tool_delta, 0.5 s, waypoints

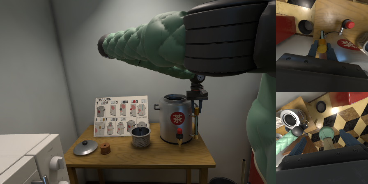R 552 -109 834, 0 100 0, 97 0 -26, 110. L 321 364 853, 0 100 0, -99 0 16, 29. Base. Camera 595, -2 25 97, 100 8 0

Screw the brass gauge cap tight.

R500500500 L499500499500500472511 B500500500
